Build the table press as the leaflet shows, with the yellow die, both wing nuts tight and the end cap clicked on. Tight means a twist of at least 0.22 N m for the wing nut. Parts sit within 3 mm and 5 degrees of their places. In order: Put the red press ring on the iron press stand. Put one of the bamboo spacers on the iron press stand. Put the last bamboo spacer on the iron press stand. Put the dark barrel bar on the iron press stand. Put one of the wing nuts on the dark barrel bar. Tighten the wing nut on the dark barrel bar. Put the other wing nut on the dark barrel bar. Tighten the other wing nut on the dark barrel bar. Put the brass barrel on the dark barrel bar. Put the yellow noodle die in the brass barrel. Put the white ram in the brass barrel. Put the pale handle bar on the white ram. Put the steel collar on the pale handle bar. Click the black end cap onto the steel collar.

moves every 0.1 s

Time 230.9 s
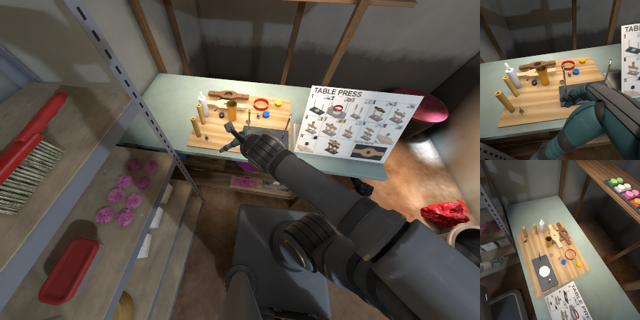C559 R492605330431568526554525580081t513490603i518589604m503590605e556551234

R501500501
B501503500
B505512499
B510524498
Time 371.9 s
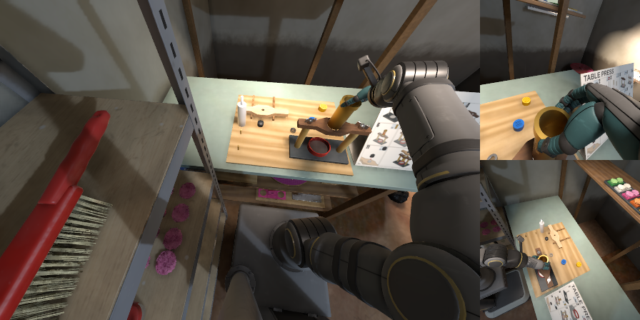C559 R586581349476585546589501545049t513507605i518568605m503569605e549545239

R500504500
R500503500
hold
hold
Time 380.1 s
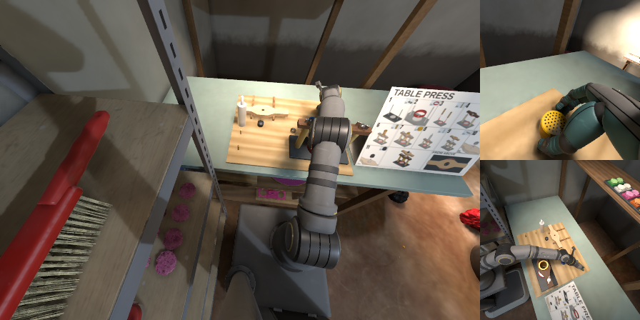C559 R608640412489588546597500522048t513509605i518569605m504570605e556578314

Rt500504500i500495500m500495500
Rt500504500i500495500m500495500
Rt500504500i500495500m500495500
Rt500504500i500495500m500495500
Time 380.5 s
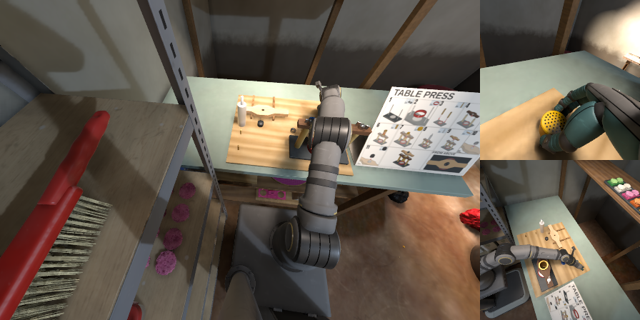C559 R608640412489588546597500522038t513513605i518563605m504564605e556578314

Rt500504500i500495500m500495500
Rt500499500i500499500m500495500
Rt500505499i500497499m500499499
Rt500511498i500494499m500498499
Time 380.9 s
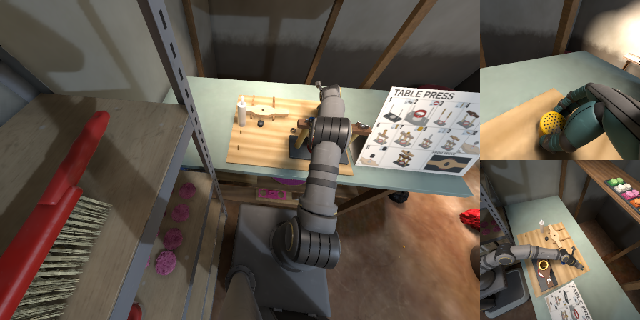C559 R608640412489588546597500522036t513512605i518561605m504561606e556578314

Rt501517497i500492498m500497498
R500495500t501515497
R500488499i500490498m500494499
R499477496m500494499
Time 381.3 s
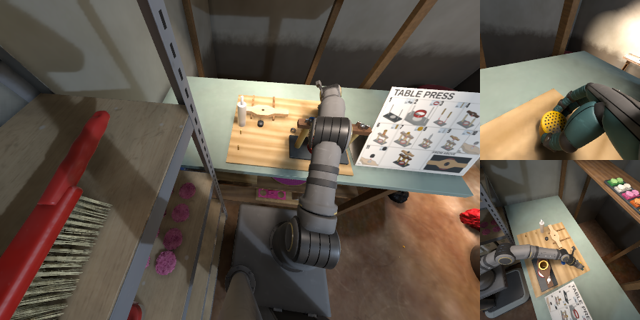C559 R608639412489588546597500522034t513515604i518561605m503561605e556578314

R497466491
R495455484
R492445478500499500500
R491438473
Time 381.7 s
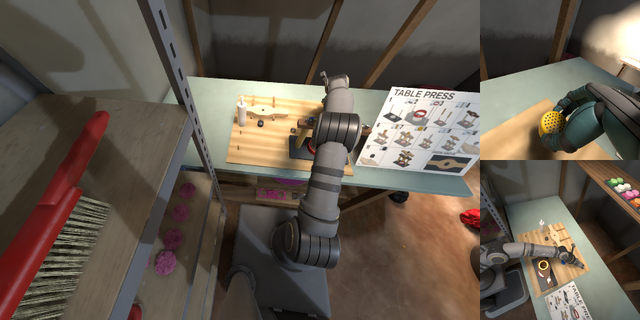C559 R606626408489588546597500523034t513515604i518560605m503561605e554569308

R489435470
R488436467
R487439462
R484448454499499500500
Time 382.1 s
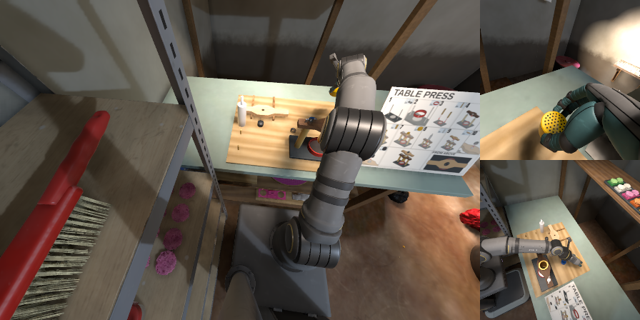C559 R602604397489588546597500523034t513515604i518560605m503561605e551556296

R482459446
R479472439
R477484434499499500500
R476493432
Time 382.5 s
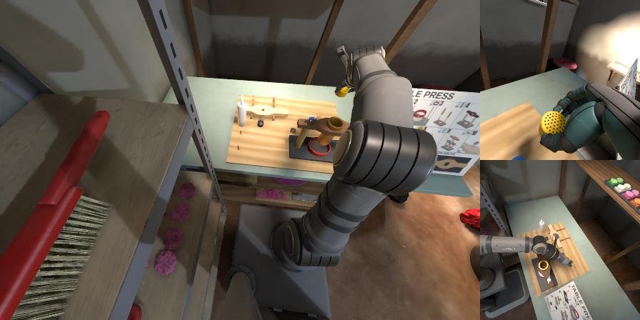C559 R596593378489588546597499524034t513515604i518560605m503561605e547545275

R476498431499498500500
R478500435
R480501443
R485503457
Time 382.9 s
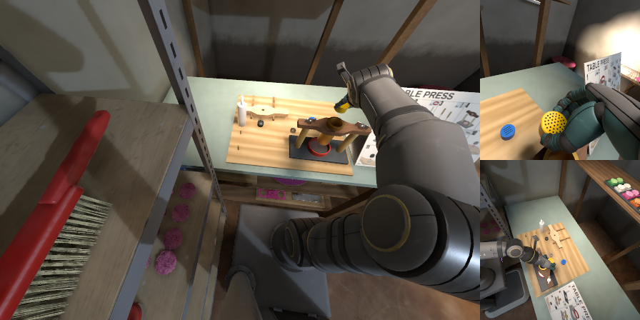C559 R588592356489588546597499526034t513515604i518560605m503561605e547543251

R490508472
R495509485
hold
R500503499
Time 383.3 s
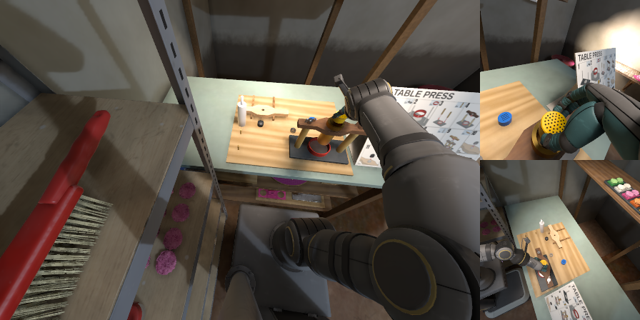C559 R585594349488588545597499526034t513515604i518560605m503561605e546544243

hold
hold
Rt502515498i499491498
hold
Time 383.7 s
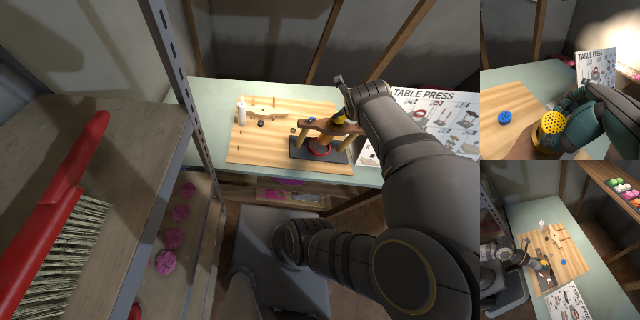C559 R585595349488589545597500526034t513515604i518560605m503561605e546544243

R501503501502500500500
R502507501503500499500
R501509501
R501508501
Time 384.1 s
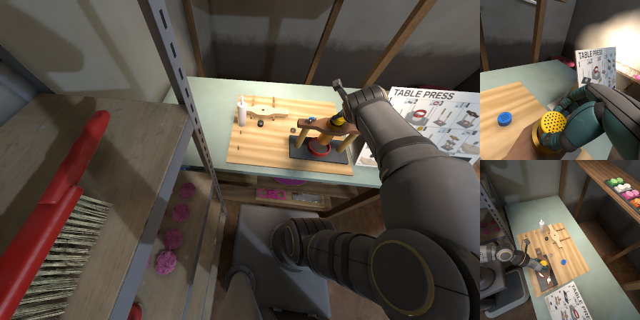C559 R585597349489587547597498526034t514515605i518560605m503561605e546544243

R500508501
R501507501
hold
hold
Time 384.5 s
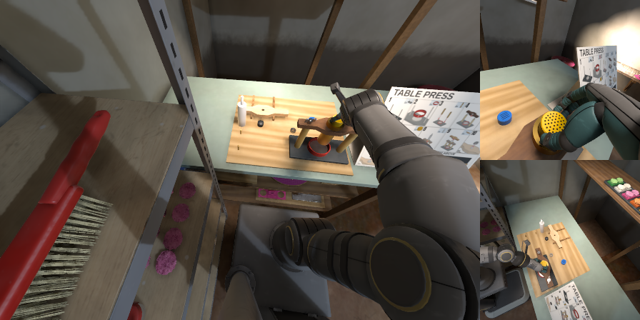C559 R585599349489587547597498526034t514514605i518560605m503561605e546544244

hold
R500501501
hold
hold
